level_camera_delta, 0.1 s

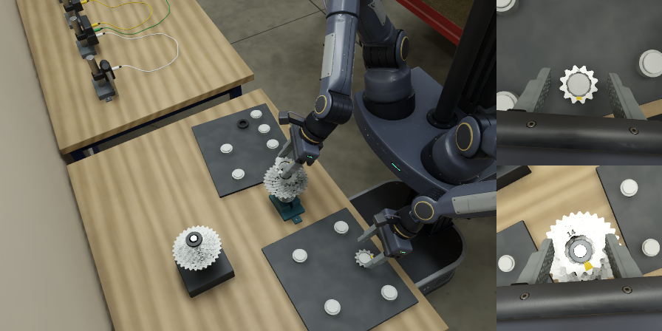R 20 924 726, -52 85 -3, -7 0 100, 57. L 219 1056 530, -54 84 -5, -10 0 99, 62. Base. Camera 1123, -6 78 62, 100 8 0

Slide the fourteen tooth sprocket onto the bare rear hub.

R501505500500501499490 L499505501500500500500 B500500500
